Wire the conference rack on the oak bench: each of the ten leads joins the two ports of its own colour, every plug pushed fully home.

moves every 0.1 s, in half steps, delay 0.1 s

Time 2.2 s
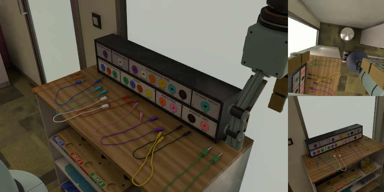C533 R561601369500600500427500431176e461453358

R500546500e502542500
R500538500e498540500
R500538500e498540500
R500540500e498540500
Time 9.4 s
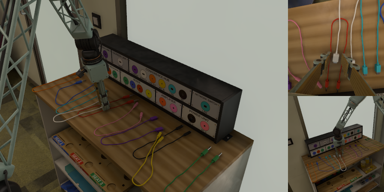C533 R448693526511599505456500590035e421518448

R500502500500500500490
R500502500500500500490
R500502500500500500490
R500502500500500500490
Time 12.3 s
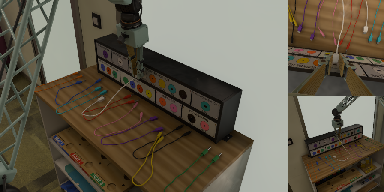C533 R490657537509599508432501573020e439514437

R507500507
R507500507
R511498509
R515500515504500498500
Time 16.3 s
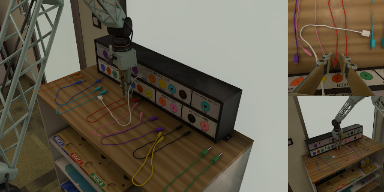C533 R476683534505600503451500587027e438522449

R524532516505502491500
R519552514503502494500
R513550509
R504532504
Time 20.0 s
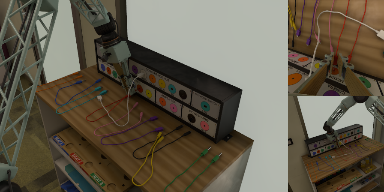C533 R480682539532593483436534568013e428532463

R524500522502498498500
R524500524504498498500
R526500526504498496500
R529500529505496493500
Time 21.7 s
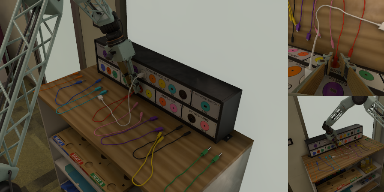C533 R485682543532593484436534569024e431535465

R484470499
R472446499
R460428498
R444424485
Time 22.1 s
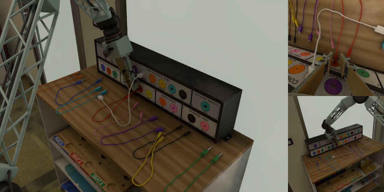C533 R481676543532593484436534569024e428531462

R429434466
R432454458498496502500
R446468463498488504500
R463484473499480506517
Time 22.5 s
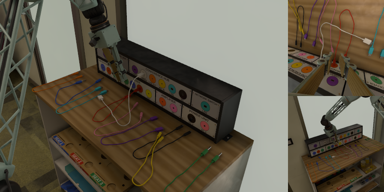C533 R467662537533593485435534568024e419520452

R476496484499472510500
R483506494499466512500
R482512500499464514500
R476518504499464512500
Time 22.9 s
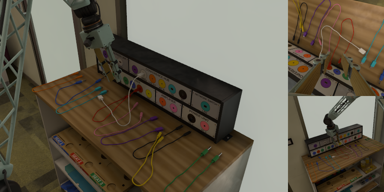C533 R461660534530595492420530553041e417514444

R473526509501466512500
R469530513503466512500
R469530513503464512500
R471530515501464512500
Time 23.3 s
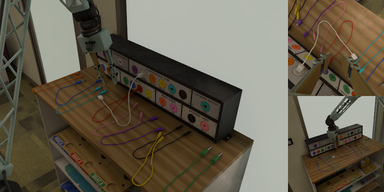C533 R455665535523597499407523529041e417513443

R475528512503464514500
R473528513503464514500
R471530513503464512500
R469534515503464512500
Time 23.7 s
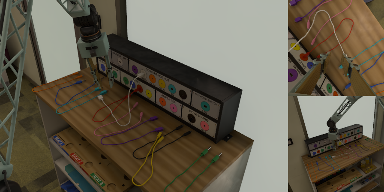C533 R449672538514599506401514502041e418514444

R473534515503464514500
R475530514503464514500
R479528512501464512500
R487520507501466512500
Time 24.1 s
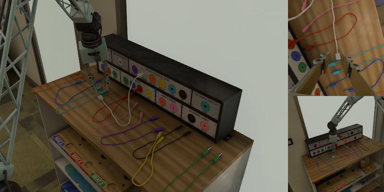C533 R443679542504599510404506474041e420517447

R493516507503470512500
R498508502503478508500
R500504500
hold
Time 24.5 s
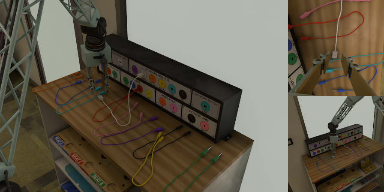C533 R441683543495599510412501453041e423519450

hold
hold
R500514502
R502528504
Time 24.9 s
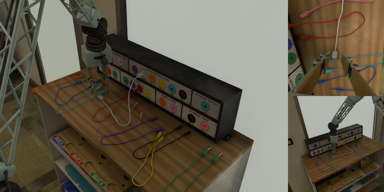C533 R441683543495599511412500453041e424519450

R503542506
R503542506
R503536506
R502524504
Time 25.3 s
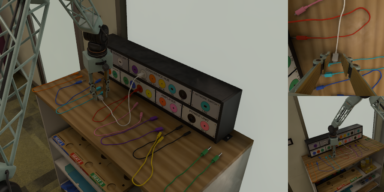C533 R441692544495599510412500453041e425523454

R500510502
hold
R500504500500502500460
hold
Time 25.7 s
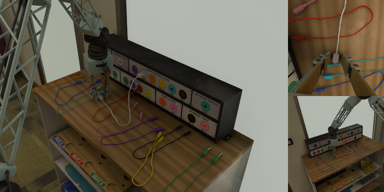C533 R442694544495599510412500453041e425525456

hold
hold
hold
hold
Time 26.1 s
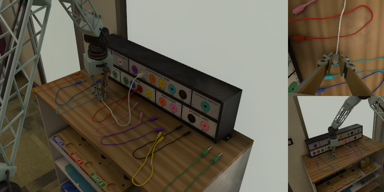C533 R442694544495599510411500454021e425525456

hold
hold
R501494494
R505488487
R503476490502510502500
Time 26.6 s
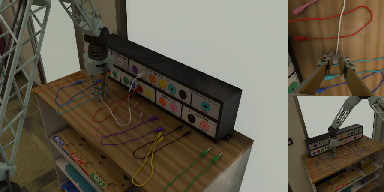C533 R442694543495599510411500454020e425525456

R502470496500522502500
R502466504498530500500
R505464510498536498500
R509460515498536498500
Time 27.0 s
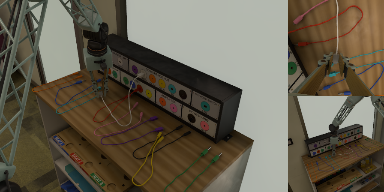C533 R442687543496599512404500470020e425521451

R514458523500536500500
R517462529500536500500
R519462532500536500500
R519464532500536500500
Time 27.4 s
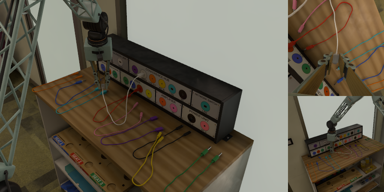C533 R446678548499599512400500499020e423519450

R519466530500536500500
R517468529500536498500
R517466531500536498500
R517466531502536498500
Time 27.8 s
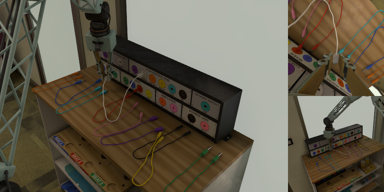C533 R450670555503599510404500527020e424520451

R519466530502536500500
R521462534502534500500
R524460538500534500500
R521468534500536498500
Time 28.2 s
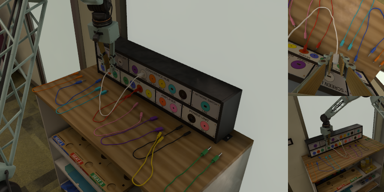C533 R454661562505599510415500552020e424522453

R521480530500536498500
R518492522502528498500
R514498517502520500500
R507500507502512500500
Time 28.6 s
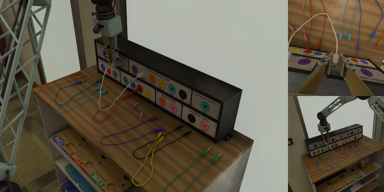C533 R459658568508599507430500571020e425526457

hold
hold
hold
R502498504
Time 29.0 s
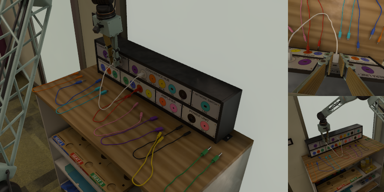C533 R459658569508599508432500573020e425526457

R507498505498502500500
R509500505
R509502507
R511500511
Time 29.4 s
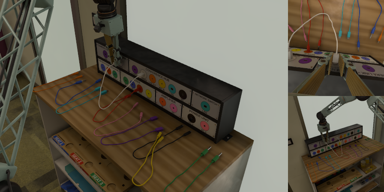C533 R460657570508599506433501574020e426527459

R515498515504500498500
R520500518506500495500
R522500522507498493500
R522500522
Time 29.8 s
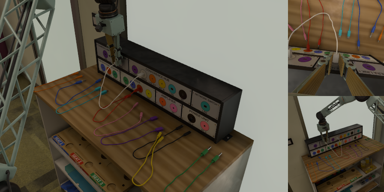C533 R462658571508599507433501574020e427529460

R516498517506500495500
R507498507504500498500
R496498498502500500500
R496498496500500500500
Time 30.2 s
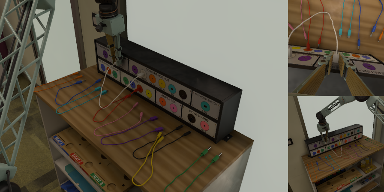C533 R462658572508599507432501574020e427529460

hold
R500498496
hold
R500498496500500500510
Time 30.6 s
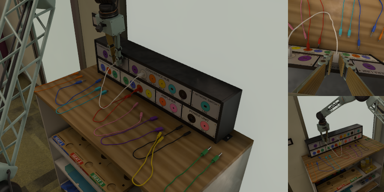C533 R462658572508599507432500574020e427529460

hold
hold
hold
R500498500
R496480496500502500500
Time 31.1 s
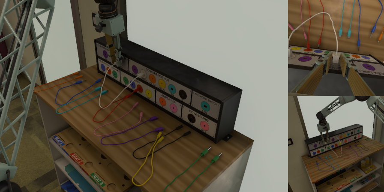C533 R462657571508599507432500574031e427528459

R495460488500504500506
R511456465500506500500
R535468441500508500500
R553482421500508500500
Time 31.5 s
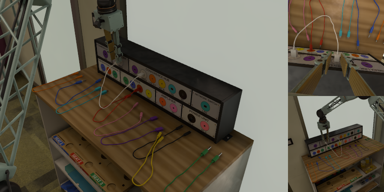C533 R462651567509599507434501575037e426524455

R558492410498510502500
R560500408498510500500
R562500406498508500500
R562500406498508500500
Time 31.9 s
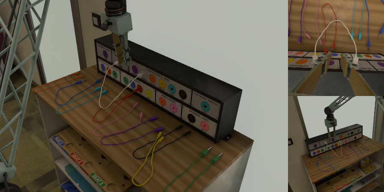C533 R474649549509599508440499580037e430515441

R562502408498510498500
R558514410496510498500
R556528412496510498500
R551552423496510498500
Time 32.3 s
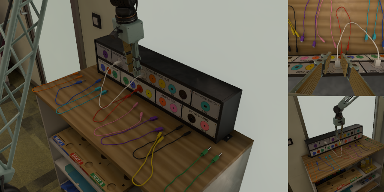C533 R487650528509599508445499584037e435508429

R546568431496510498500
R543580440498510498500
R539584442498510498500
R537584442498508498500
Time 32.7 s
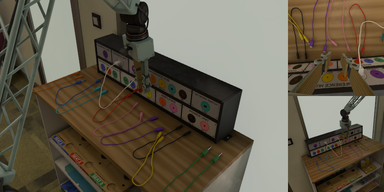C533 R498664512510599507451499587037e442508425

R533578449498506498500
R525560464498506498500
R514542481500506498500
R505520491
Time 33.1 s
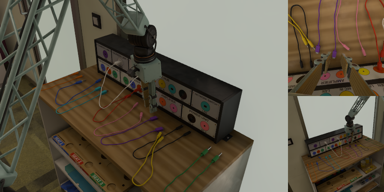C533 R505680502510599506456499590037e450512428

R502506498
hold
hold
hold
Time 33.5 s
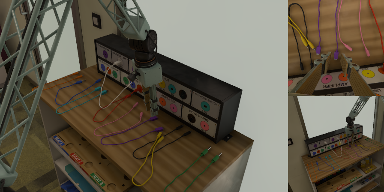C533 R506683500511599506457499590037e451513428

hold
R502514502
R502528504
R504542504
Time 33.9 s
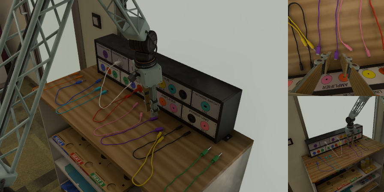C533 R506685501511599505457500590037e451514429

R504544504
R504536504
R502524504
R500510500
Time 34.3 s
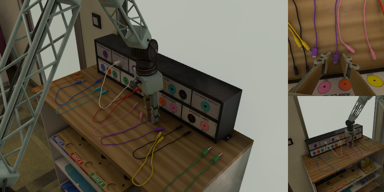C533 R507694502511599505457500590037e455519434

hold
R500502500500500500463
hold
hold
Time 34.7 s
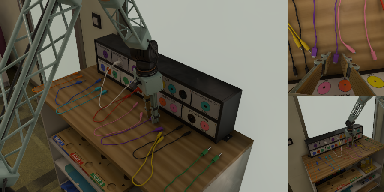C533 R507694502511599505457500590032e455519435

hold
hold
hold
hold
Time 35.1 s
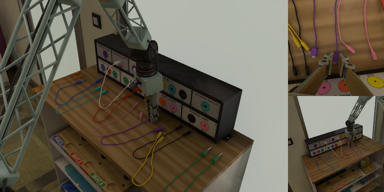C533 R507694502511599505457500590016e455519435

hold
R498482498500498500500
R494460501500496500500
R485434509500494500500
R478420524498492500500
R471414537498490500500
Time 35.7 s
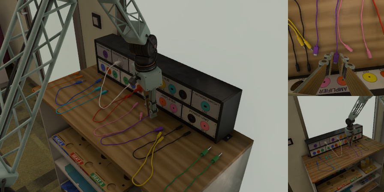C533 R505686502511599506455499589016e452515431

R468418545498490500500
R467418551500490502500
R467418551500490502500
R467420553500490502500
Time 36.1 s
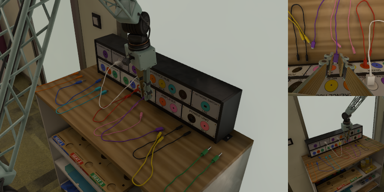C533 R498667512511599506448501586016e443509427

R463426558500488502500
R456442568500488502500
R451462577500488500500
R445486583502490500500
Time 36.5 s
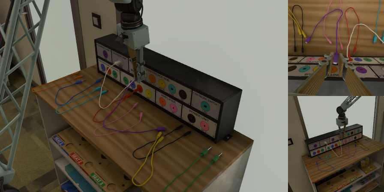C533 R490651524510599506441501581016e436508428

R445504583502490502500
R456528572502490502500
R469550557502490502500
R490544541504490502500
